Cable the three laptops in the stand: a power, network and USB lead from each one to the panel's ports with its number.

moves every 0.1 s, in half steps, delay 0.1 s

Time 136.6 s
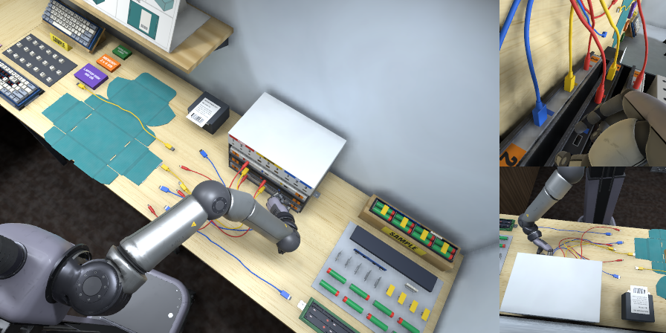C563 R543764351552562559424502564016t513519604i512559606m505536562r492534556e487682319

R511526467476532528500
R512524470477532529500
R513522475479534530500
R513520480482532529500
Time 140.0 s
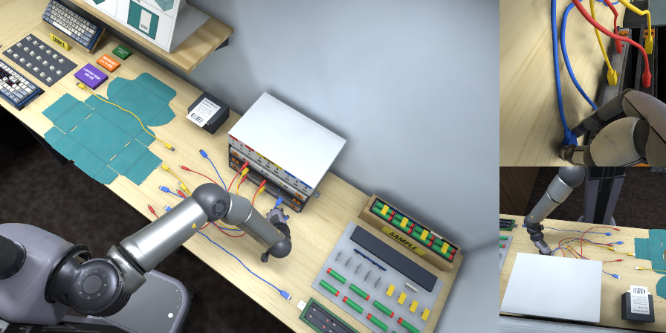C563 R543780340549583527452500588004t512527605i513552607m505536562r492534556e487687319

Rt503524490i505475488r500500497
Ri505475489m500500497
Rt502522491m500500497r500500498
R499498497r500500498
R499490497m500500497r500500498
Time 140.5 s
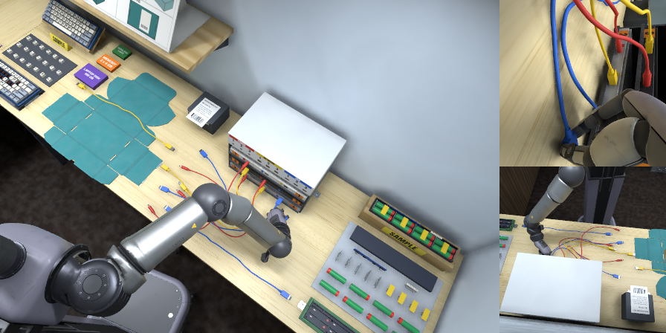C563 R543780340549583527452500588002t513529604i513551606m505536559r492534553e487687319

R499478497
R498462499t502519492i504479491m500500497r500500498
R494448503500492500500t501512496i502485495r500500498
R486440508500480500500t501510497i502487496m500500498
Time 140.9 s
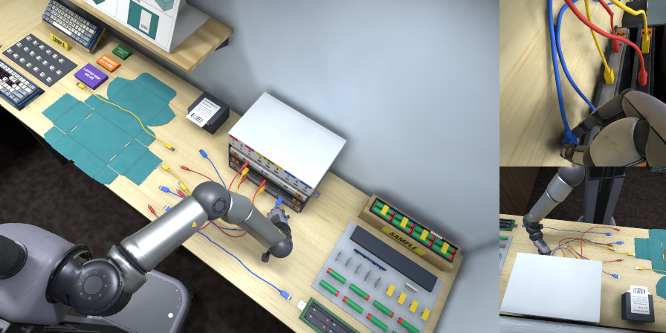C563 R543777340549583526452500588003t513528604i513551606m505537556r492534550e487684320

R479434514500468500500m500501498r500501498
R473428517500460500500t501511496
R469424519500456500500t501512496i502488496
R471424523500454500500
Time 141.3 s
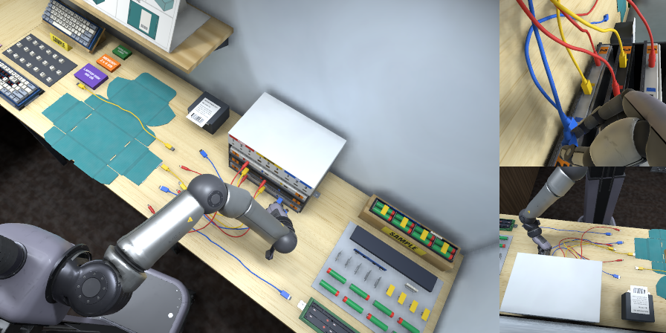C563 R540767342545583534440500580004t512527605i513551606m505537553r492534548e485678322

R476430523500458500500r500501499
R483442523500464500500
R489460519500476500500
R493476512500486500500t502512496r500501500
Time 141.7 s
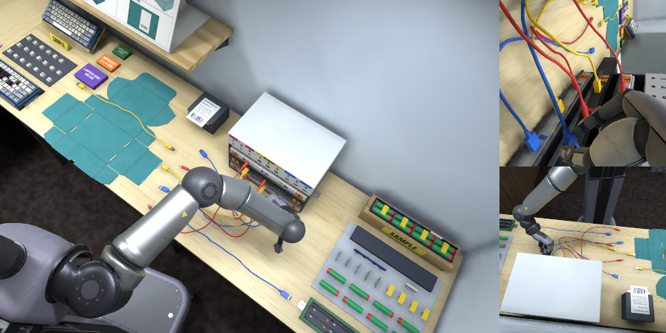C563 R536755346535583543422500563004t512527604i513551606m505538553r492535547e483672323

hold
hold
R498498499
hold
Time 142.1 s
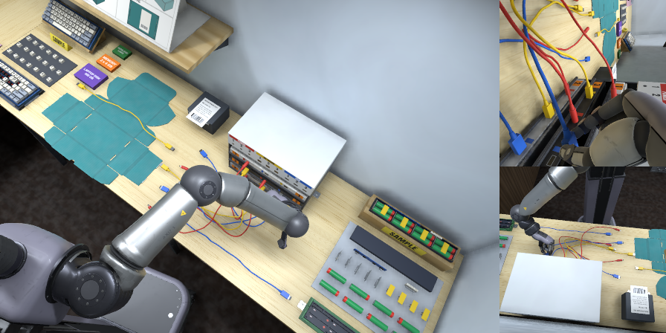C563 R535752348533583545418500558004t513527604i513551606m505538553r492536547e482671323

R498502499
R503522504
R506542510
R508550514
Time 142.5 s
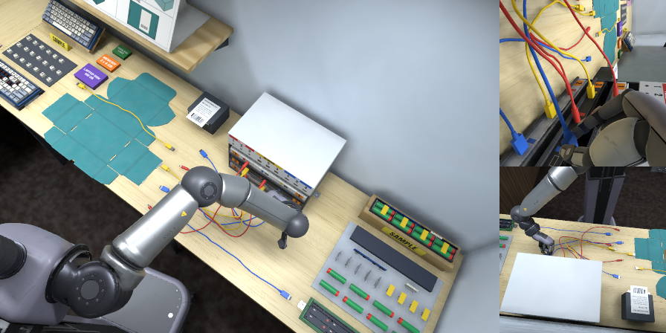C563 R536754348532583545418500558004t513527604i513551606m505538553r492536547e483672323

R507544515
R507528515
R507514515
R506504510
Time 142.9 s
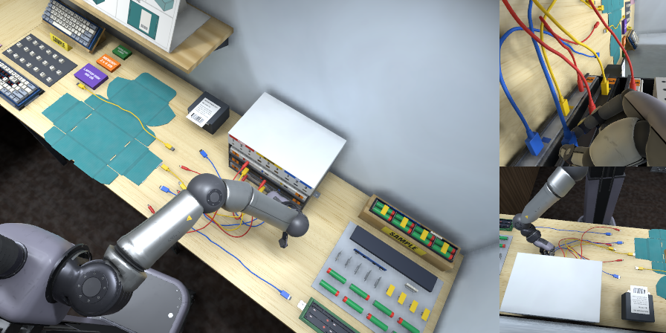C563 R537762351532583545418500558004t513527604i513551606m505538553r492536547e485679322

hold
R499498502
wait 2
R498496499
R498494499
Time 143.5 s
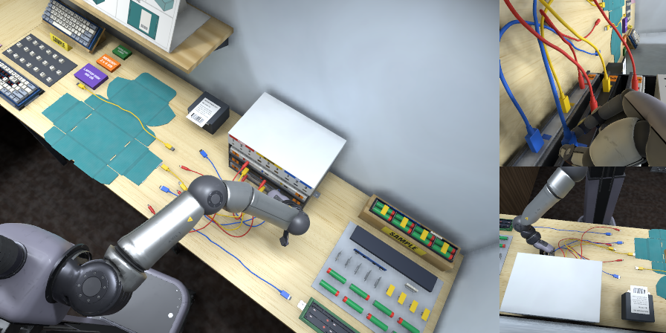C563 R538762352532583545418500558004t513527604i513551606m505538553r492536547e485680321

R501494503
R502496505
R502496505
R502498505
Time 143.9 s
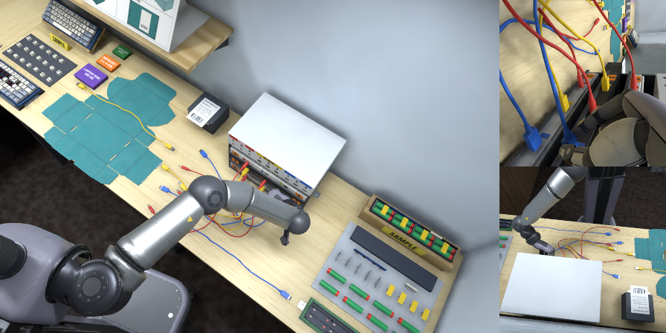C563 R538762352532583545418500558004t514527604i513551606m505538553r492536547e485680321

R503498506t499513496i502487495
Rt499515495i503484494
R504498505t499517494i503482493
Rt499519493i503480492
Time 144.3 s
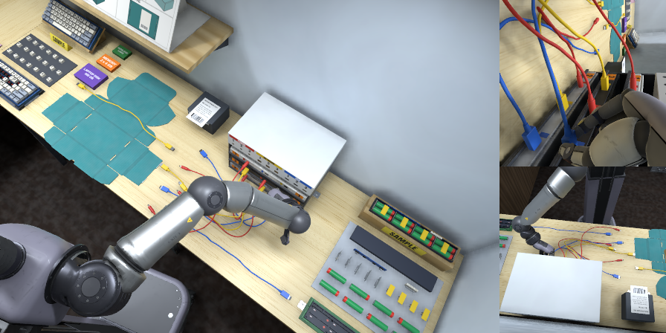C563 R539761353532583545418500558004t514528604i513551606m505538553r492536547e486680321

Rt500521492i504477491
Rt500522491i505475489
hold
Rt499521491
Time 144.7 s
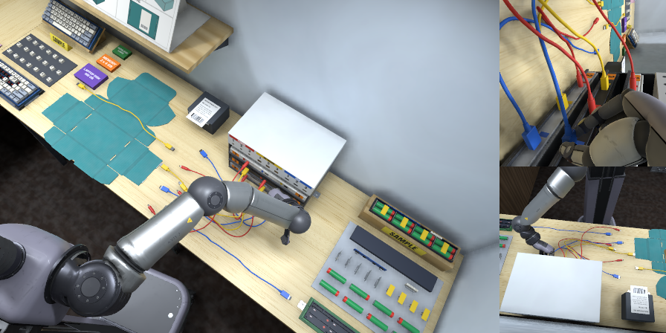C563 R539761353532583545418500558003t515529604i513551606m505538553r492536547e486681321

R503500504507500495500t500527487i506469484
R503502504518500487500t500528487i506468483
R503504504530500478500t501528486i507468482
R503504504537500474500t500528486
R504506505540498472500
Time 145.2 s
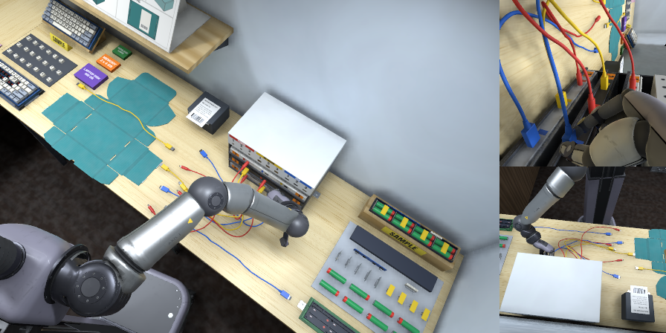C563 R539761353536577552418500558002t515530604i514551606m505538553r492536547e486680321

R505506507540498472500
R507506508534500475500
R505502507522500485500
hold
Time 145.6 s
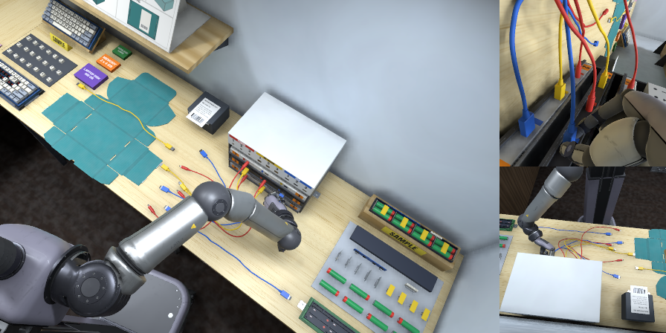C563 R539762353546558567418499557002t514530604i513551606m505538553r492536547e488682318

hold
hold
hold
hold
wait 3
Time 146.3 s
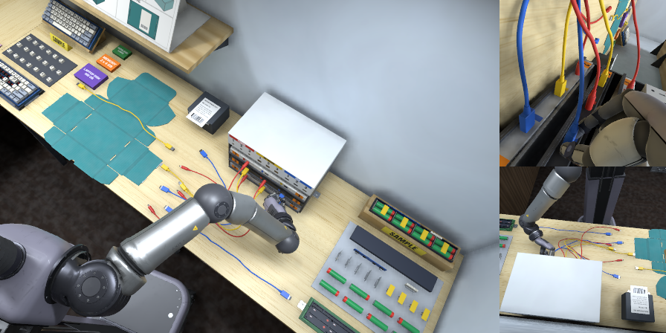C563 R540762353548554569418499557002t514529604i513551606m505538553r492536547e489683318

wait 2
R500500504t499527487i506468483
R498500504i506469484
R497500501t499526488i506470485
R497498501
